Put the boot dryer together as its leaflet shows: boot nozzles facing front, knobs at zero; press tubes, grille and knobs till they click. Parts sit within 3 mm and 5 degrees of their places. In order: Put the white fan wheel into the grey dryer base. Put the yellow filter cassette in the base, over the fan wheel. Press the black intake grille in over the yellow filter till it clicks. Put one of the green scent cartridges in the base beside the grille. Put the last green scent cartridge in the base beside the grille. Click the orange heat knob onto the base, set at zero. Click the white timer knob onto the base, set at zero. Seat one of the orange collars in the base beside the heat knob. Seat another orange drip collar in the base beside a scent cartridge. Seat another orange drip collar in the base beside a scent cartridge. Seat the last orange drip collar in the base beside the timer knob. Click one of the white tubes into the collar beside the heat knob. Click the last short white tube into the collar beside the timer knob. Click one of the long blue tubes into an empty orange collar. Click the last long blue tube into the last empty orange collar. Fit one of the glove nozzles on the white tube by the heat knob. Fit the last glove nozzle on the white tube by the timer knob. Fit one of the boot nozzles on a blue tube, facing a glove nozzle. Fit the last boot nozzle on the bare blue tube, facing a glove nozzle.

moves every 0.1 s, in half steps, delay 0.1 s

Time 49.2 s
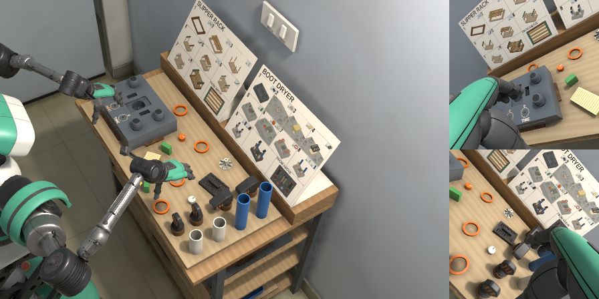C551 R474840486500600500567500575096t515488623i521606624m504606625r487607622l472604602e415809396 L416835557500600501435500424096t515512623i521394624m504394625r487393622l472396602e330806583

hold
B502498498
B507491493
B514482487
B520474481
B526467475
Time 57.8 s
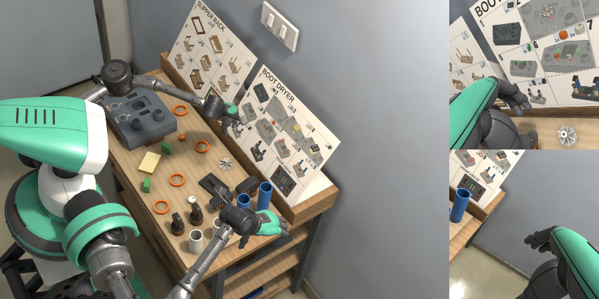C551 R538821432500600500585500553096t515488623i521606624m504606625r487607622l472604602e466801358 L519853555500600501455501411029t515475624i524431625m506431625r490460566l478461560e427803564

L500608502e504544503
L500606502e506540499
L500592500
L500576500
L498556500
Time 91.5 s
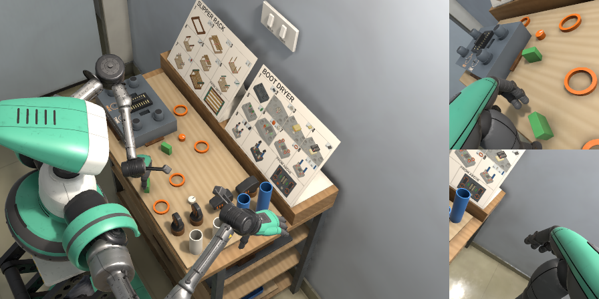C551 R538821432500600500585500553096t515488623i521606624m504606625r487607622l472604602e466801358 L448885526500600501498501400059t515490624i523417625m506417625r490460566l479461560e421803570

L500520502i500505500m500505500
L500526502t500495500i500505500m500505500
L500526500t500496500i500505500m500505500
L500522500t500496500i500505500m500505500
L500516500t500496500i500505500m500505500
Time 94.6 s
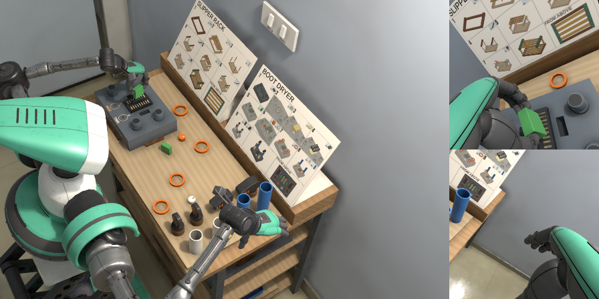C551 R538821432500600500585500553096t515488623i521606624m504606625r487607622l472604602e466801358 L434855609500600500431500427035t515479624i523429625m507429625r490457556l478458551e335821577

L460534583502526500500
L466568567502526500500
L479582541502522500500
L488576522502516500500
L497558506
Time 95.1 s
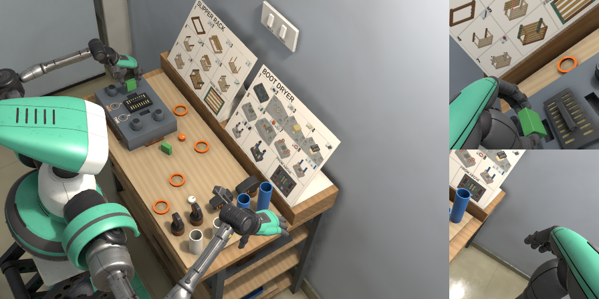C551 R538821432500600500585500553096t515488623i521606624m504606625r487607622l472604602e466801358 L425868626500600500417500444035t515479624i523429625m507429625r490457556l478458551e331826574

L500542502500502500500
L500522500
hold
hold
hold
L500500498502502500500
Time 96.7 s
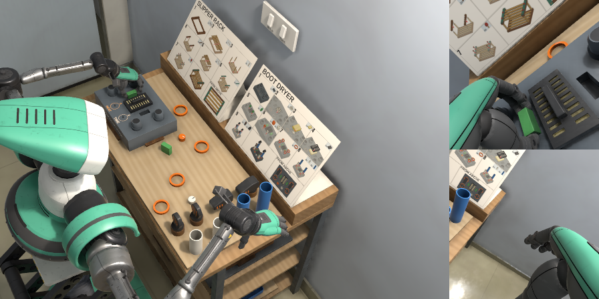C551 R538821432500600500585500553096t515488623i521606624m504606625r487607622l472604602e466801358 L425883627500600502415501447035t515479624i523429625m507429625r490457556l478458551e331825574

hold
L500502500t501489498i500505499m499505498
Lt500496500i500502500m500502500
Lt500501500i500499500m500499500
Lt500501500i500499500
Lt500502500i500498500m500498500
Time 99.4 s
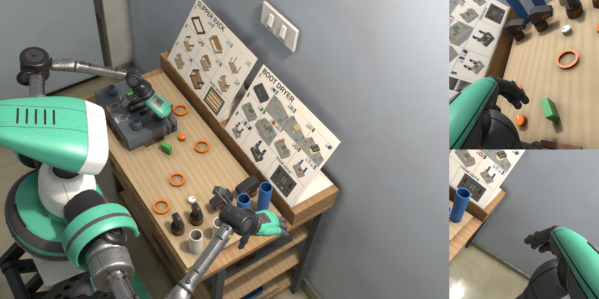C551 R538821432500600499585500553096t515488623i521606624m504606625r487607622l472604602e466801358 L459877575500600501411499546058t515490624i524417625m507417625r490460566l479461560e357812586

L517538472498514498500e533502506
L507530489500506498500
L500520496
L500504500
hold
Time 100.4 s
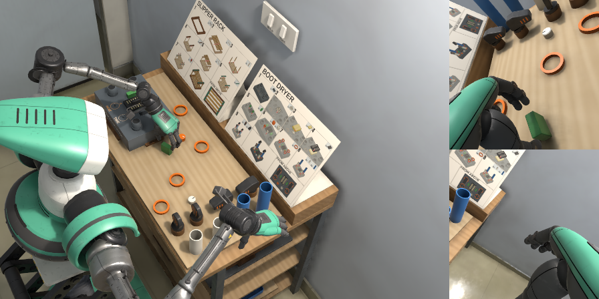C551 R538821432500600500585500553096t515488623i521606624m504606625r487607622l472604602e466801358 L463888569500600500418500557051t515487624i524420625m507420625r490460566l479461560e366813588

L498522500t500496500i500505500m500505500
L500516500t500496500i500505500m500505500
L500510500t500496500i500505500m500505500
L500506500t500496500i500505500m500505500
Lt500496500i500505500m500505500
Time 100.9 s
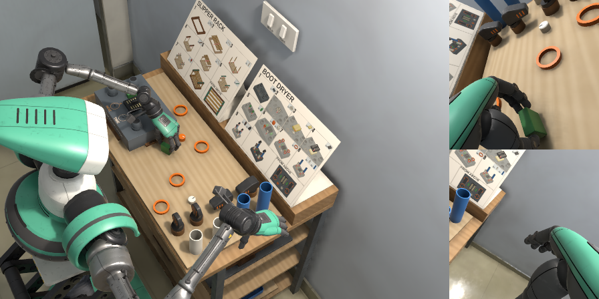C551 R538821432500600500585500553096t515488623i521606624m504606625r487607622l472604602e466801358 L463893569500600500418500557039t515481624i524427625m506427625r490460566l479461560e367814588

Lt500498500i500501500m500501500
Lt500492499i500502499m500503499r500500498l500499498
L500498500t501486498i499505499m500505498r500500497l501500497
L500488500t501485497i499506499m499506498l501499497
L500474500498496500500t501485497i499508499m499508498r500500497l501499497
L498460502498488500500t501485497i499509498r500500497
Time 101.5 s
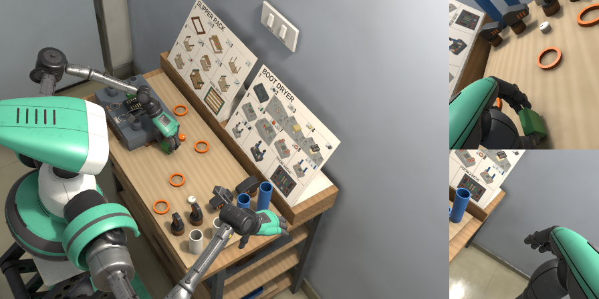C551 R538821432500600500585500553096t515488623i521606624m504606625r487607622l472604602e466801358 L463892569500600500417500556035t515479624i523429626m506429625r490460563l479461557e367814588

L496452502500480500500m500509497l500500498
L495444509500472500500r500500497l500500498
L492438515500466500500
L484438522500464500500m500508498r500500497l500499498
L479440529500462500500
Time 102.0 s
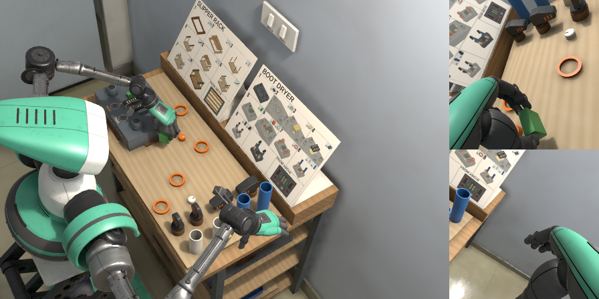C551 R538821432500600500585500553096t515488623i521606624m504606625r487607622l472604602e466801358 L461878572500600500406500535035t515479624i523429625m506429625r491460559l479460554e359812587

L474446537500462502500
L471454544500462502500r499499499l500499498
L468464550500462502500
L466472554500462500500
L462480555500462500500r500499499
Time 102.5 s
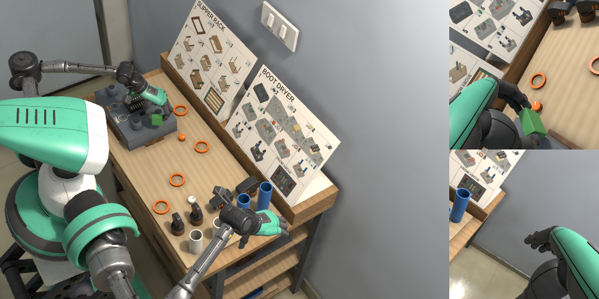C551 R538821432500600500585500553096t515488623i521606624m504606625r487607622l472604602e466801358 L454866583500600500400500501035t515479624i523429625m506429626r490459557l478458551e347815583

L460486557502462500500
L460492557502462502500
L462500557500462502500r500498499
L464514555500464500500
L467530548500464500500
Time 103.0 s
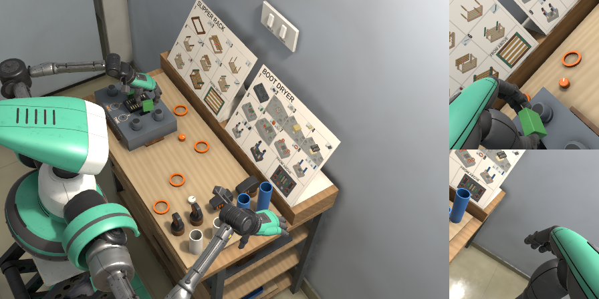C551 R538821432500600500585500553096t515488623i521606624m504606625r487607622l472604602e466801358 L444864598500600500406500466035t515479624i523429625m506429626r490457556l478458551e338819579

L478540533500468500500
L488544518502474502500
L495540509502486502500
L498530502500494500500
L498516500500498500500
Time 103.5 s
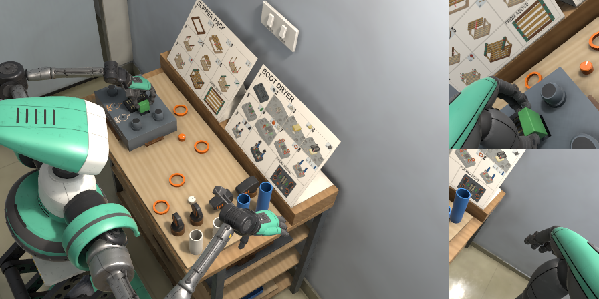C551 R538821432500600500585500553096t515488623i521606624m504606625r487607622l472604602e466801358 L440874604500600500416500446035t515479624i523429625m506429626r490457556l478458551e335821577

hold
L500500500
hold
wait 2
L500502500502502500500
L502504500
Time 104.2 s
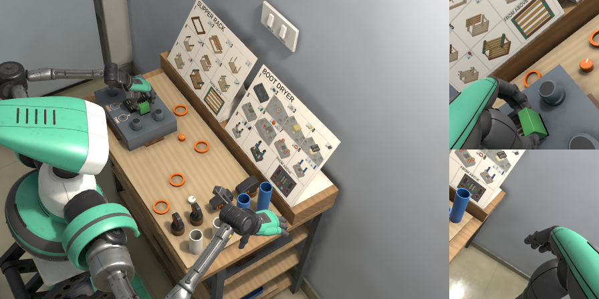C551 R538821432500600500585500553096t515488623i521606624m504606625r487607622l472604602e466801358 L440875604499600500416500446035t515479624i523429625m506429626r490457556l478458551e335821577

L500508500
L500510500
L500516500
L500518500
L500520500
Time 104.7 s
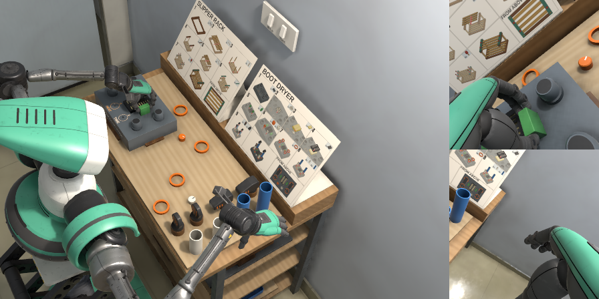C551 R538821432500600500585500553096t515488623i521606624m504606625r487607622l472604602e466801358 L440879604499600501416500446035t515479624i523429625m506429626r490457556l478458551e336821577

L500518500
L500514500
L500510500
L500506500
hold
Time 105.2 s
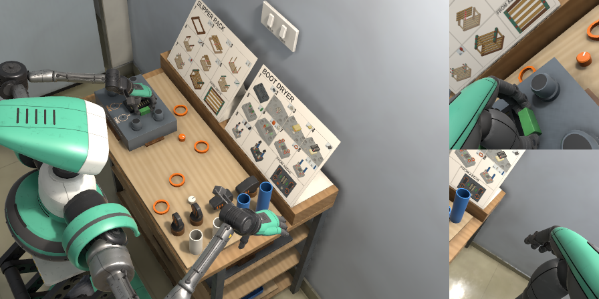C551 R538821432500600500585500553096t515488623i521606624m504606625r487607622l472604602e466801358 L440883605500600501416500446035t515479624i523429625m506429626r490457556l478458551e336821578

hold
L498502500t500492499i500504500m500504499
Lt500501500i500501500m500501500
Li500499500m500499500
Lt500502500i500498500m500498500
Lt500502500i500498500m500498500
L500498500t500503500i500497500m500497500
L500486500t500505500i500495500m500493500r500502504l500501503
L502470500t500503500i500495500m500494500
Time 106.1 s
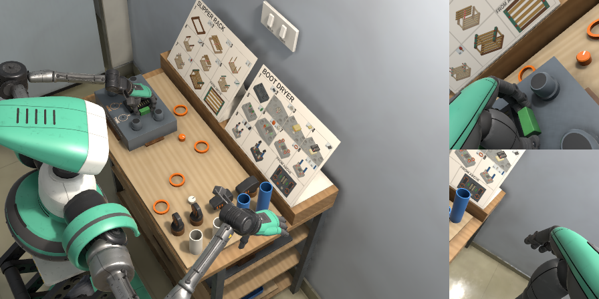C551 R538821432500600500585500553096t515488623i521606624m504606625r487607622l472604602e466801358 L440883605499600501416500446041t515483625i524426626m507426626r490457556l478458551e336821578

L504452498502504500500m500497500r500502507l501502506
L511440493502508502500r500500504
L534440482502514502500r500500504l500500503
L563450468502520502500l500500502
L582478458504524502500r500500502l500500502
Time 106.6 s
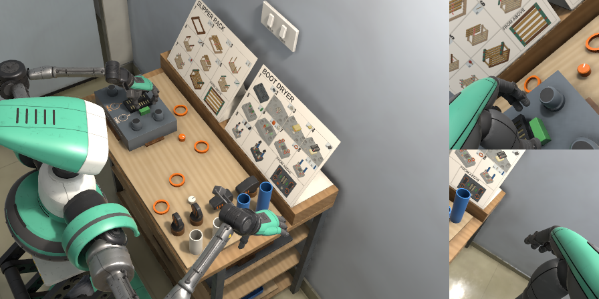C551 R538821432500600500585500553096t515488623i521606624m504606625r487607622l472604602e466801358 L443871603499600502413500451049t515486625i524422626m507421626r490459563l479460557e338820579

L591504453504526502500r500500502e583464536
L593524453502526502500e590460532
L589534455504526502500r500501501
L580552458504524502500
L566566464504524500500
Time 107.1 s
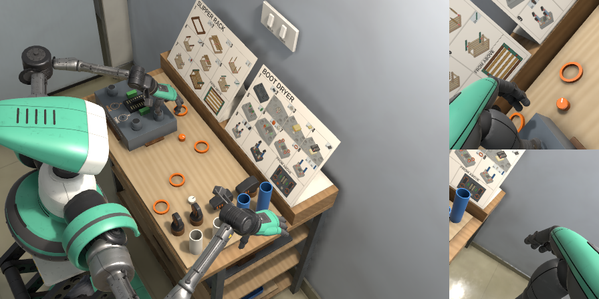C551 R538821432500600499585500553096t515488623i521606624m504606625r487607622l472604602e466801358 L466872591498600506404499473049t515486625i524421626m507421626r490459565l479460559e360810587

L546570476504522498500l500501501
L527566487502516498500
L511552495502510498500
L502536498
L498518500
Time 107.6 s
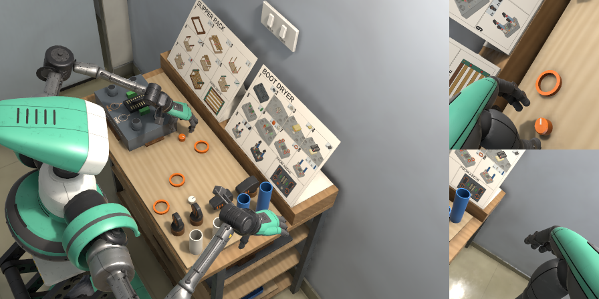C551 R538821432500600499585500553096t515488623i521606624m504606625r487607622l472604602e466801358 L477888586498600509401499489049t515486625i524421626m507421626r490460566l478461560e374812588

hold
hold
hold
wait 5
L498510502500498502500t500495500i500506500m500506500
L498522502500496502500e512502501
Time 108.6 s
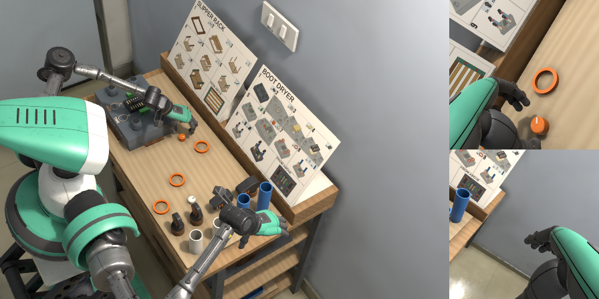C551 R538821432500600500585500553096t515488623i521606624m504606625r487607622l472604602e466801358 L477891586499600509401500490049t515486625i524421626m507421626r490460566l478461560e374813588

L498526500t500495500i500506500m500506500e512502501
L500524500t500495500i500506500m500506500e508504499
L500518500t500495500i500506500m500506500
L498516500t500495500i500506500m500506500
L498514500t500495500i500506500m500506500
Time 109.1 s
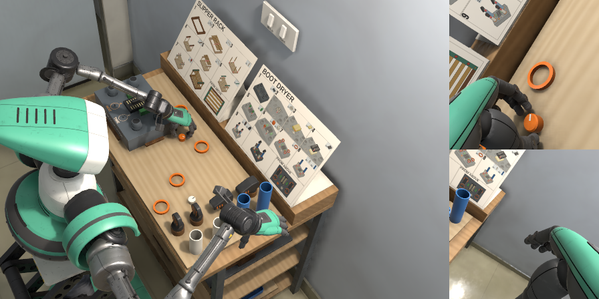C551 R539821432500600500585500553096t515488623i521606624m504606625r487607622l472604602e465800358 L477896586498600509401499488032t515478625i524431626m507431626r490460566l478461560e376814588

Lt500495500i500506500m500506500
L500502500t500495500i500506500m500506500
Lt500499499i500502499m500507499
Lt500493498i499504498m500504498
L500498500t502481495i498509497m499507496r500500498l501499498
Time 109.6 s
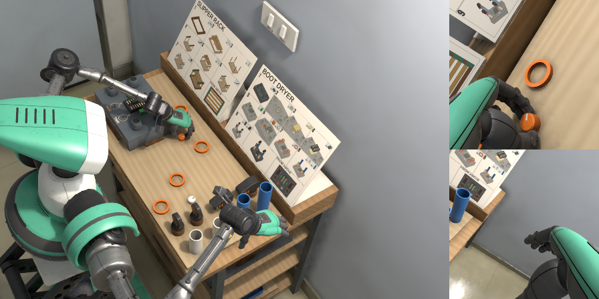C551 R538821432500600500585500553096t515488623i521606624m504606625r487607622l472604602e466800358 L477898586498600510401499488022t515475625i524437626m507438626r490460566l478461560e377815588

L500488500t503470490i498513496m499511494r500500497
L500472500500498500500t503469489i498514495m499512494l501499497
L496454500500492500500i498515495m499513494r500500497l501500497
L494438503500486500500t503472490i497516494r500500497
L485424506500478500500r500500497l500500498
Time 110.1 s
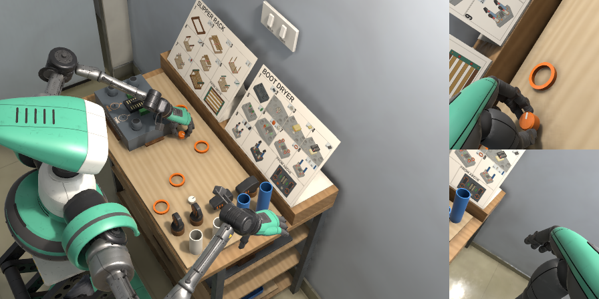C551 R538821432500600500585500553096t515488623i521606624m504606625r487607622l472604602e466800358 L476893586498600509401499485018t514472624i524438626m506439625r490460563l479460557e375813588

L473412511500472500500r500500497l500500498
L454414518500468500500
L437424526500466502500r500499497l500499498
L421440532500466502500
L411456535500468500500
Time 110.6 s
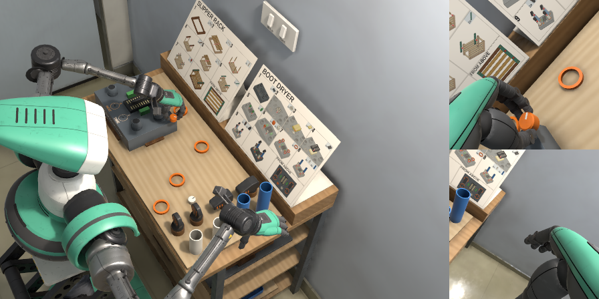C551 R538821432500600500585500553096t515488623i521606624m504606625r487607622l472604602e466800358 L467872590496600509408500461018t514472624i523438625m505439625r491460559l479460554e362811587

L406472537500468500500r499499499l500499498
L402486538500466502500
L402494538498466502500
L400500540500466502500r500499499e427544458
L400504540500468502500e432550454
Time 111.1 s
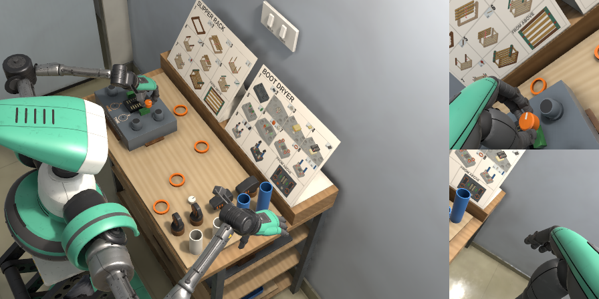C551 R538821432500600500585500553096t515488623i521606624m504606625r487607622l472604602e466800358 L442865599495600507424500435018t514472624i523438625m505439625r490458557l478459551e341817580

R500500500 L400510538500468502500
L404514538500468500500
L408526535498468502500
L427536529500474502500
L450544520500480502500e476520471
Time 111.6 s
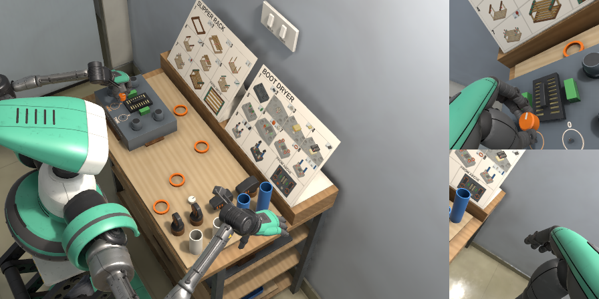C551 R538821432500600500585500553096t515488623i521606624m504606625r487607622l472604602e466801358 L417868609493600505446500416018t514472624i523438625m505439625r490458556l478459551e324828567

L473542509
L490530503500496500500
L498518500
hold
hold
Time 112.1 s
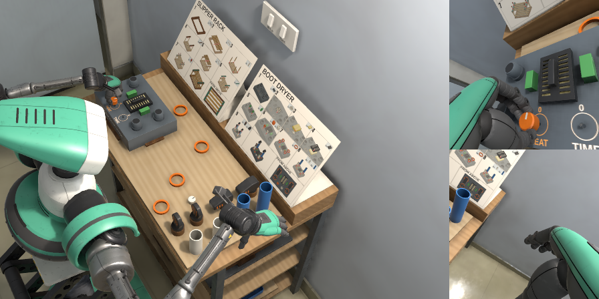C551 R538821432500600500585500553096t515488623i521606624m504606625r487607622l472604602e466801358 L410877612492600504454500411018t514472624i523438625m505439625r490458556l478459551e320831563

hold
L500500500499498494500
L498500500499494488500
L496502502498492484500
L498502502498492486500
L498508500499496490500
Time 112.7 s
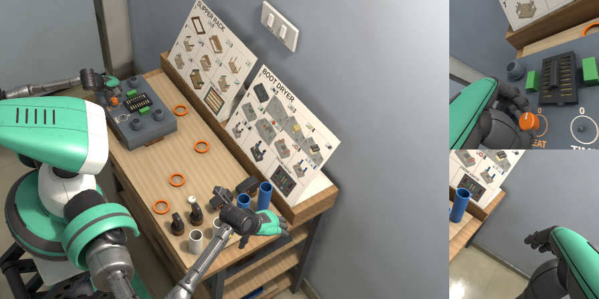C551 R538821432500600500585500553096t515488623i521606624m504606625r487607622l472604602e466801358 L410878612499600503458502409018t514472624i523438625m505439625r490458556l478459551e319832560

L500516500
L500520500
L500522500
L500520500t503476492i498515495m501510496r500499499
L500518500t502481494i499513496m501508497
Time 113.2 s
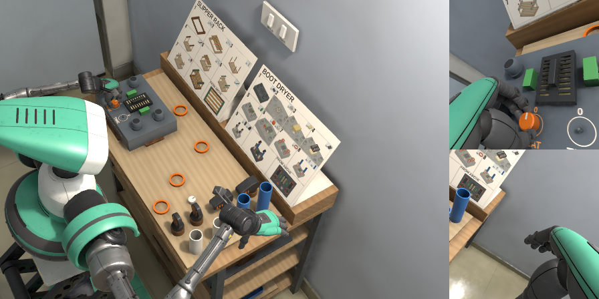C551 R538821432500600500585500553096t515488623i521606624m504606625r487607622l472604602e466801358 L410882612503600502459504409018t514472624i523438625m505440625r490458556l478459551e317833559

L500520500t503479494
L498526500t503476492i498514495m499510496e504504502
Lt504473491i497515495m499511496e500506498
L500522500t504472490m499513494
L500512500
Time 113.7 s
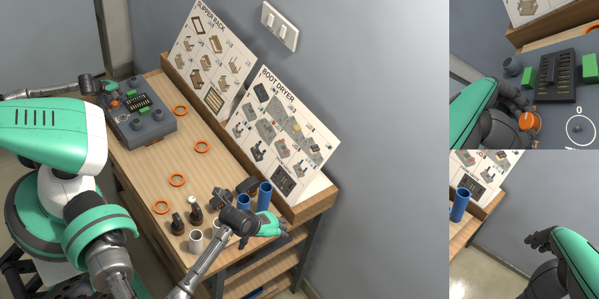C551 R538821431500600500585500553096t515488623i521606624m504606625r487607622l472604602e466801358 L410883612504600503459505409018t514472624i524438625m506440625r490457556l478459551e318833559

L498502500
L500496500
L500492500
L500492500
L500492500500500500500t504474491i498513495m500512494
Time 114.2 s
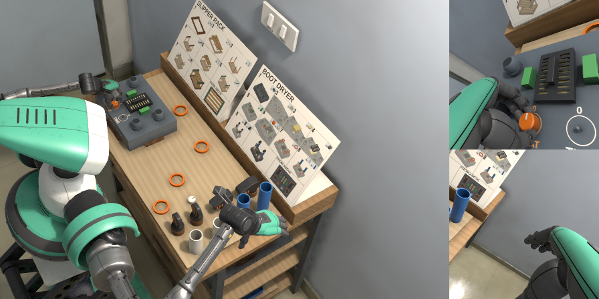C551 R538821432500600499585500553096t515488623i521606624m504606625r487607622l472604602e466801358 L410883612503600502459503409018t514472624i524438626m506440625r490457556l478459551e318833559

Lt504472490i498515495m500513494
hold
Lt502478493i498511496m500510495
L502496498t500492499i499504499m500503499
L502498498t500501500i499499500m499500500
L500500498t500501500i499498500m499499500
Lt500501499i500498499m500498499
L500500500t500502499i500498499m500498499
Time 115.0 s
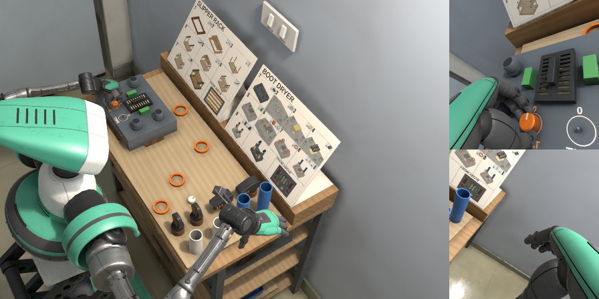C551 R538821432500600500585500553096t515488623i521606624m504606625r487607622l472604602e466801358 L410882612503600502459503409022t514474625i524437626m506438626r490457556l478459551e318833559

L500496500t500505500i500493500m500493500r500501501l500501501
L500484500t501510500i500488500m500487499r500501502l501502503
L500472498t501510500i500488500m500487500r500501505l500502505
L502454496t501505500r500501504e504508502
L509438493500498500500i499497500r500501506
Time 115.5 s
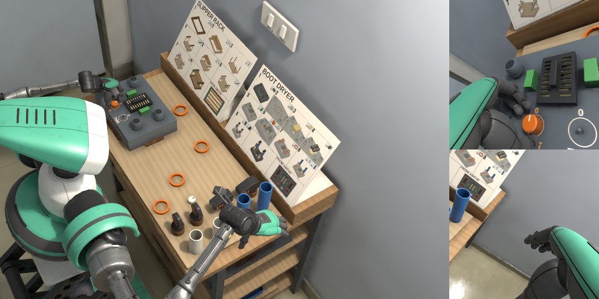C551 R538821432500600500585500553096t515488623i521606624m504606625r487607622l472604602e466801358 L410879612503600502460503409042t515483624i524425625m506426625r490458558l479461553e318833559

L528432479500496500500r500501505l501500502
L550438460498494502500r500501505
L568456444498492502500r500500502l501500502
L579478434500492502500r500500501l500500502
L582498430500492502500
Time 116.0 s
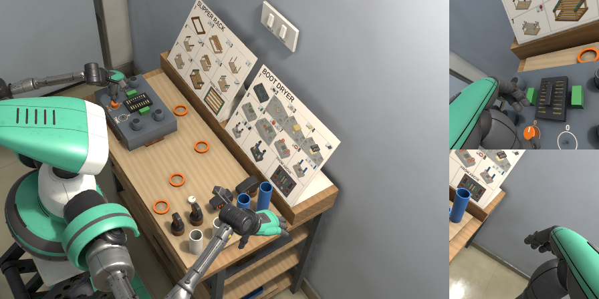C551 R538821432500600500585500553096t515488623i521606624m504606625r487607622l472604602e466801358 L419864604503600502464503407047t515484624i523422625m506422625r490460565l479461557e325828568

L582510430498494500500l500500502
L582516430498494500500
L580520428498492500500e617440553
L578522426498492500500e626440541
L576520425500492500500e632444525
